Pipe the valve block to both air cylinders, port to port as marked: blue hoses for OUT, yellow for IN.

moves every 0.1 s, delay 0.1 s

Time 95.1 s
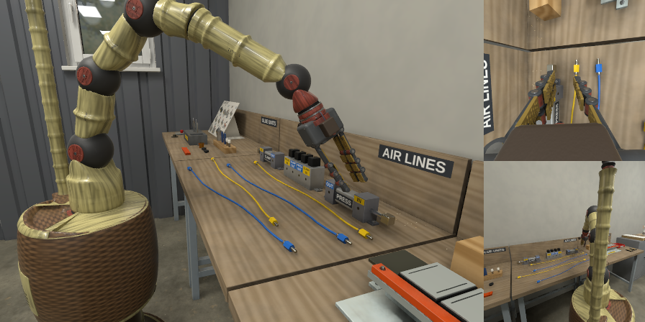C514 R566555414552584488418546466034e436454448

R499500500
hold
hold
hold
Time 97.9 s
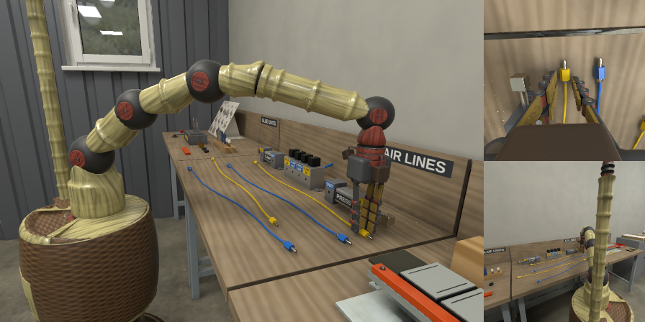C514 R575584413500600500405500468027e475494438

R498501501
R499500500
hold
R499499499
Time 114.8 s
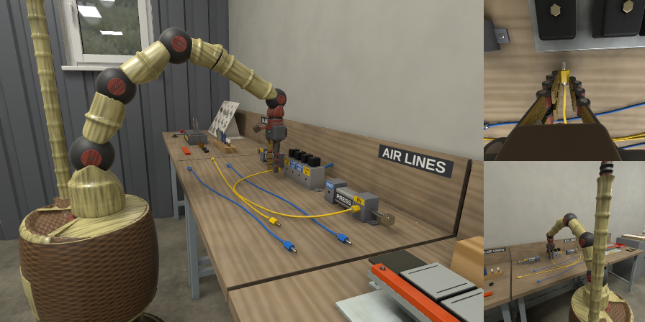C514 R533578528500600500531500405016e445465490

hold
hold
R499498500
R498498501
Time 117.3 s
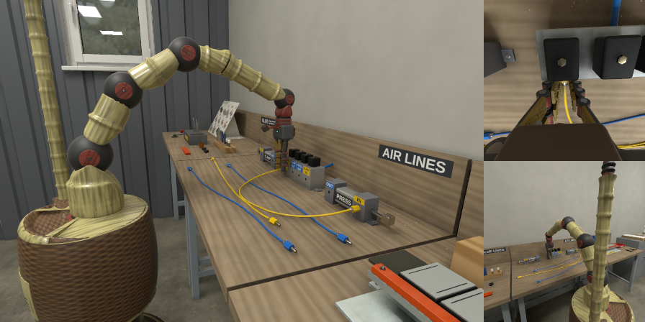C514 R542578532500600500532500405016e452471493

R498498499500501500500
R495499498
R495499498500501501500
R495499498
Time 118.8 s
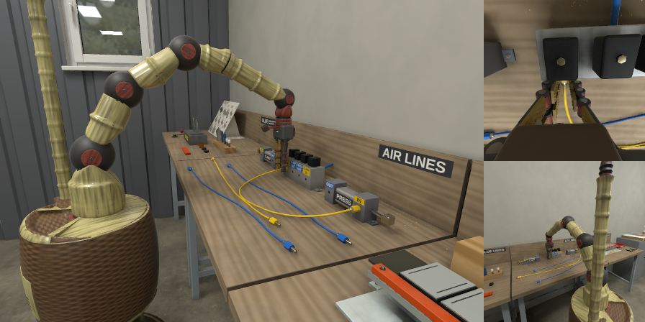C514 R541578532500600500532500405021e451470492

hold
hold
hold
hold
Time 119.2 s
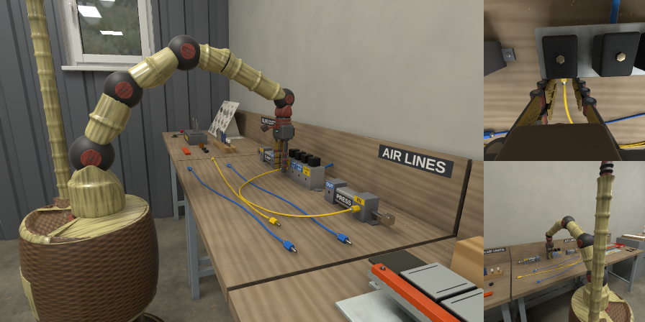C514 R541578532500600500532500405030e451470492

R499498500
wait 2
R496498499500500500504
R493496499
R489489499
R485482499500499498500
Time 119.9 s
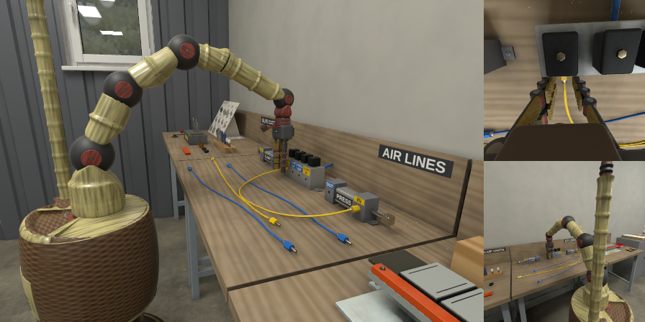C514 R540577531500600500532500405031e449468492

R480478502503495493500
R475477507505491487500
R472478511506487482500
R471480514507484479500
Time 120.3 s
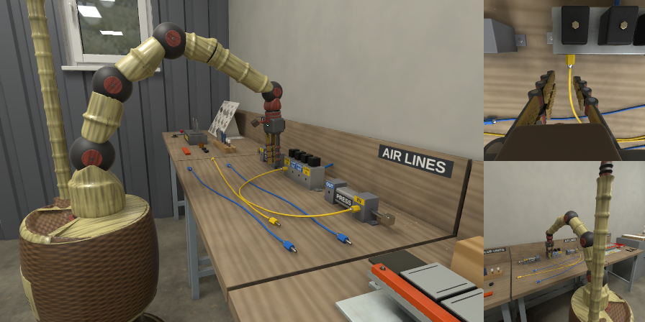C514 R531569533513599506540500409034e431456487

R472484516505481479500
R472487518503479480500
R472490520500477484500
R471492520497475488500
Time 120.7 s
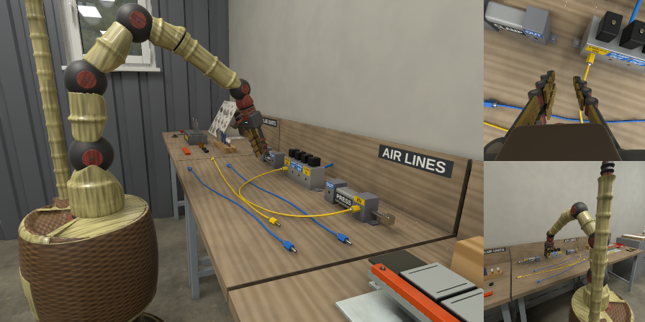C514 R519563541539590519564489424034e411448481

R471494521495474491500
R471496521493473493500
R472498521492473495500
R472500522491473496500
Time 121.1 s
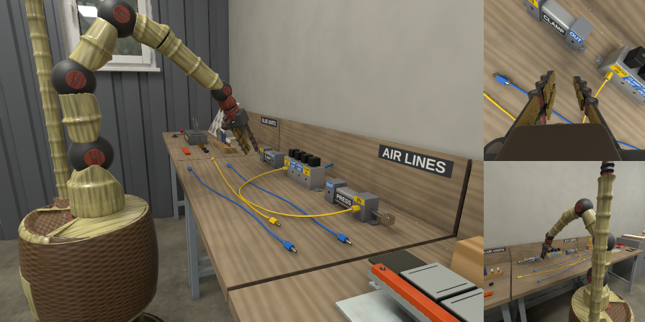C514 R507561551542587528586473456034e404447479

R472502523490473499500
R472504522489474501500
R473507521487475504500
R474510520484477507500
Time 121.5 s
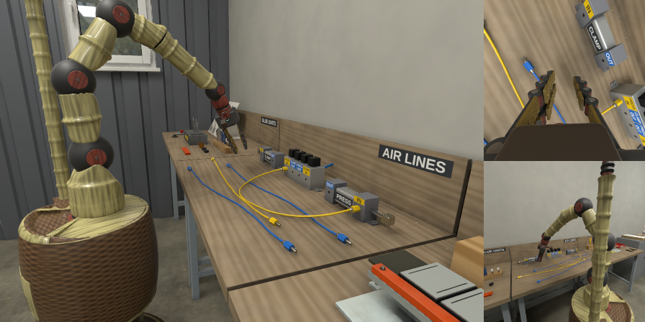C514 R495563561532591528595468497034e405447484

R478514518483479511500
R482517514482482514500
R489516507484486513500
R494512502488489511500
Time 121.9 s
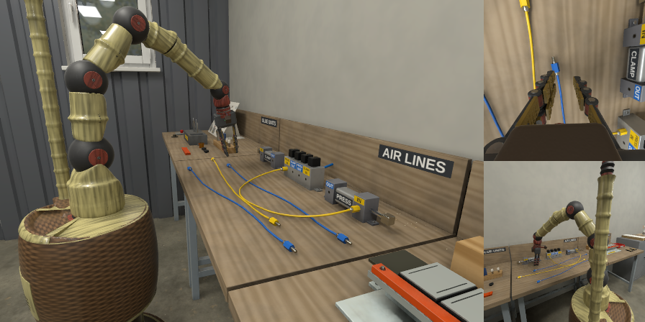C514 R486570569510599509594488532034e415452497

R497507499493493508500
R499502498496497504500
hold
hold
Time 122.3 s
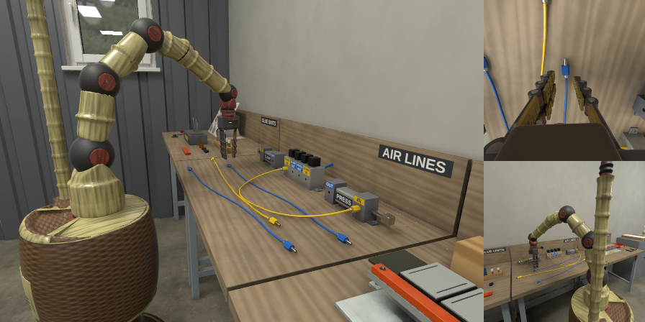C514 R485573569500600499591501541034e420455502

hold
R500499499
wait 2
R500499498
R501499497
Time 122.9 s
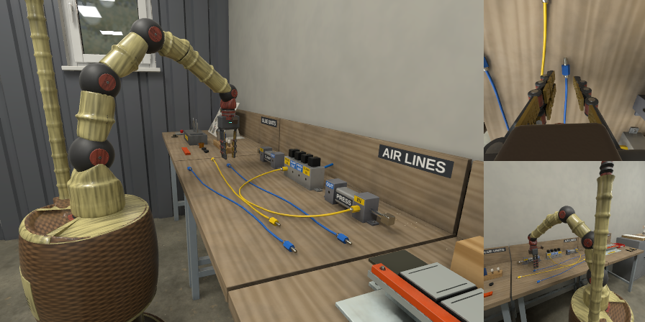C514 R485573569500600499591501540034e420456502

hold
hold
hold
R500504499500499500493
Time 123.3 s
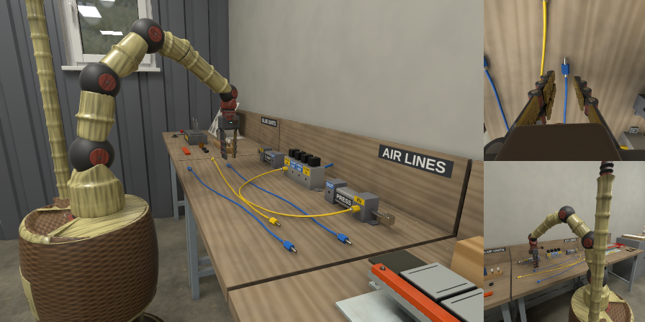C514 R485573568500600499591501540034e420456502

R501510499
R502516499501500500500
R502518499501500500500
R501517498
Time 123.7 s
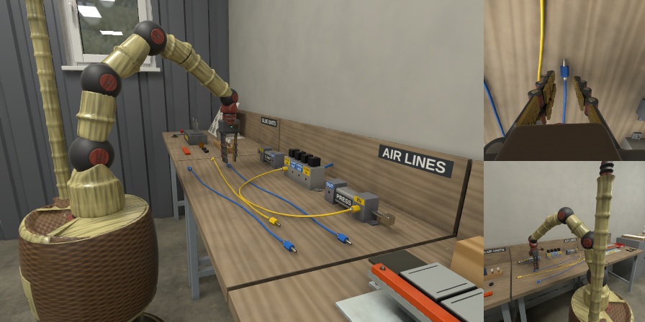C514 R486580569499600500591501541033e422458504

R501514499
R500509498
R500505498501500500473
hold
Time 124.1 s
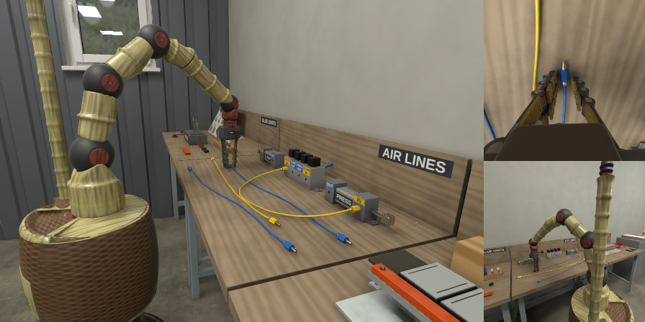C514 R486585568499600500591501541024e424459505

R499499500
hold
hold
hold
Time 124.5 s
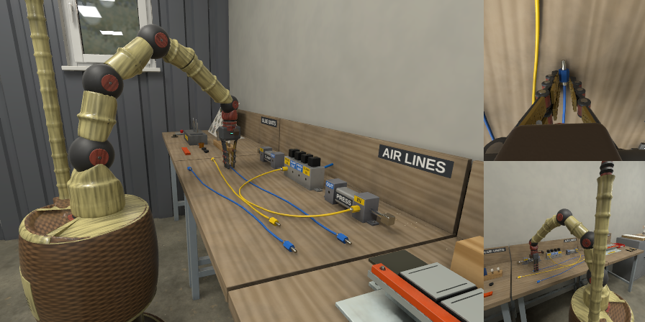C514 R486585569499600500591500541017e424459505

R500497499
R500495498
R501489498501502499500
R503484498502505497500
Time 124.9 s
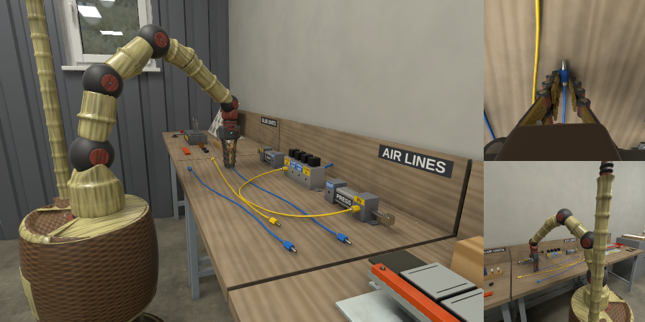C514 R486584569500600501592500540016e423459504

R508479497505512495500
R513478495508520494500
R518480494509526494500
R521484494509529496500
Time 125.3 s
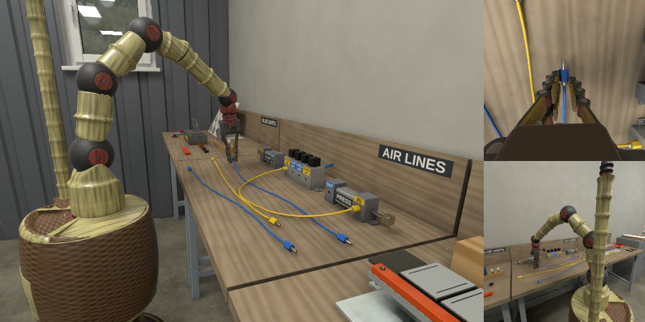C514 R491575567510599509598489514016e418454498

R523489494508530499500
R524491494506531500500
R525494493505532501500
R525496493505531503500
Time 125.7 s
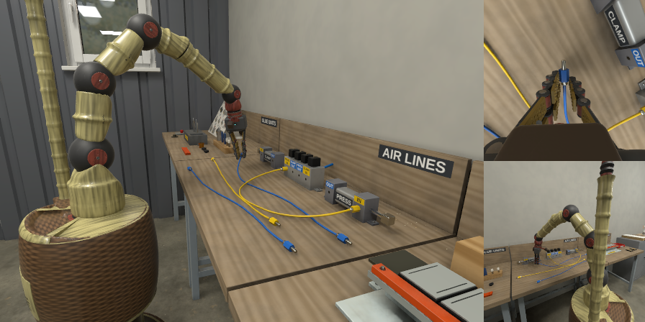C514 R502572565516598513594490467016e420454496

R525499494504531504500
R525501495503531504500
R525504495502531505500
R524506496500531507500
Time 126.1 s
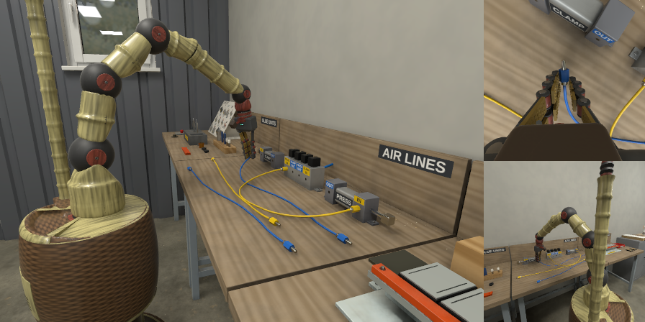C514 R513573563514598511569498427016e428458498

R521507498498529508500
R517508499496525509500
R512507500495519508500
R508505500496512506500
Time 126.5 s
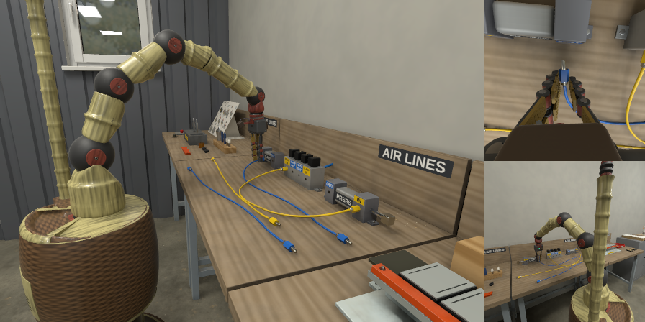C514 R521577562503600502537500407016e439466504

R504502500498506502500
R501500499
hold
hold
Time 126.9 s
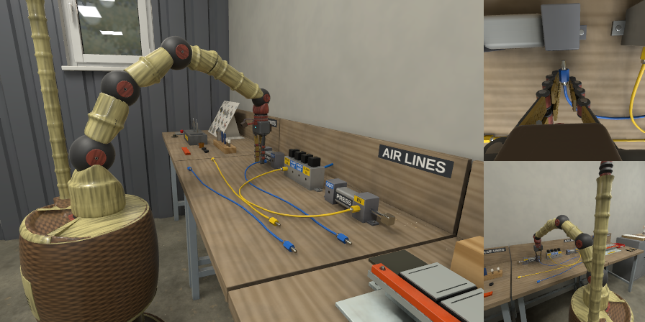C514 R522578562502600500532499405016e442468506

hold
R503499501501501501500
R506499502
R508499502
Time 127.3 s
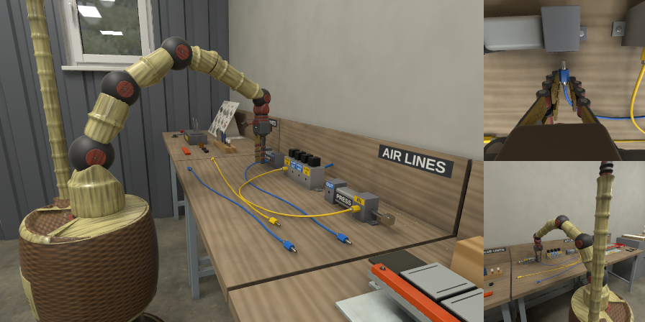C514 R523578563501600500532500405016e443469506

R508499503500500501500
R507498502
R506498501
R505498501
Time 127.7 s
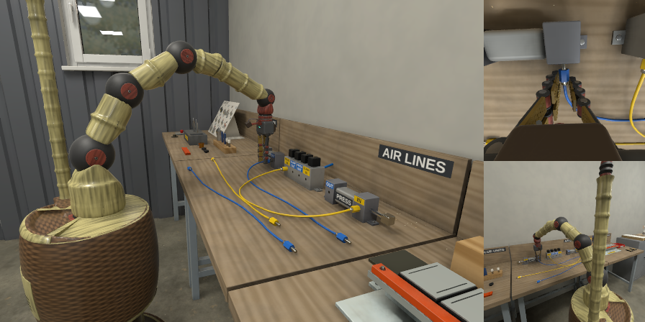C514 R527579564499600500532500405016e446472507

R506498502501501499500
R508498502
R508498502501500498500
R510497503
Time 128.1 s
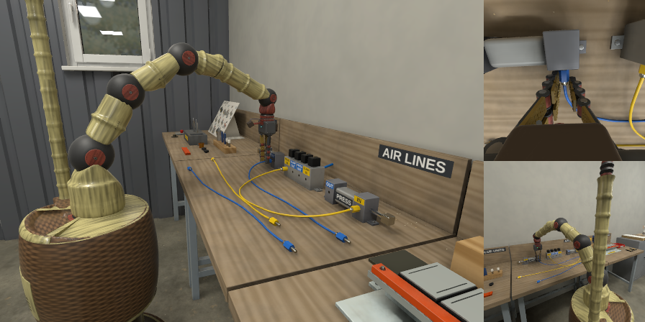C514 R529578565500600501531501405016e447473508

R511496504501500497500
R513496504
R514496505
hold
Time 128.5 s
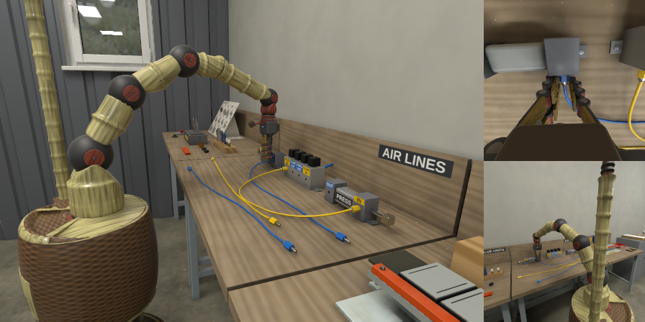C514 R530578566500600500531500405016e449475509

hold
R507497502
R503498501501500499500
R499499499501500500500
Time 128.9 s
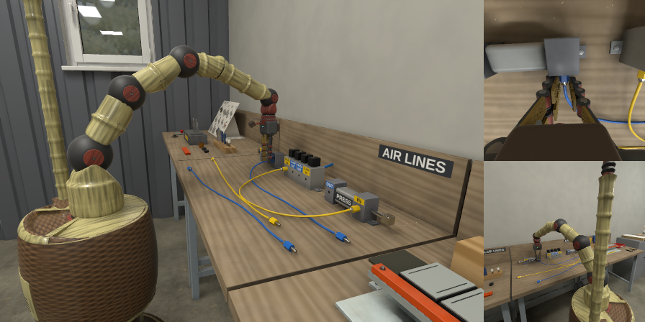C514 R530578566500600500531500405016e449475509

R496500498500500501500
R496501498
hold
hold
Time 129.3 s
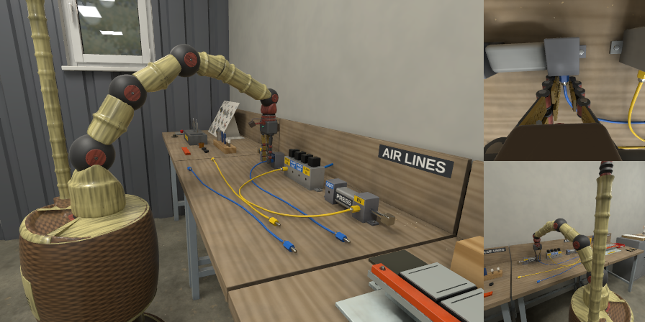C514 R530578566500600500531500405016e448474508

R498497499500500500500
hold
hold
hold
R498497499500500500514
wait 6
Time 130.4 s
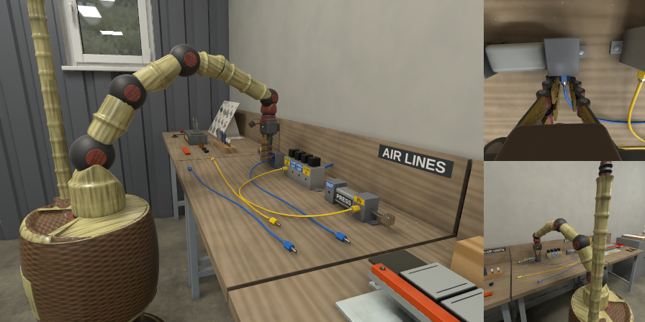C514 R530578566500600500531500405016e448474508

hold
R499499499
hold
hold
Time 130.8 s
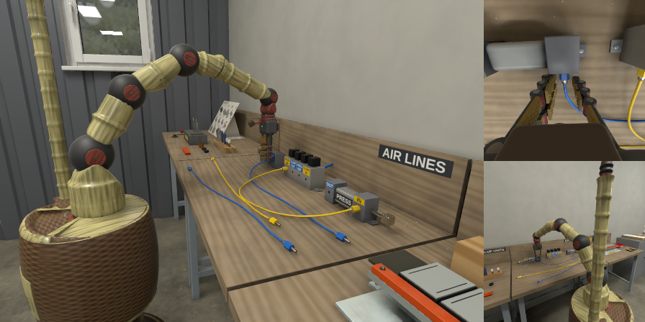C514 R530578565500600500531500405030e448474508

hold
R497497498500500501504
R493494495
R490484486
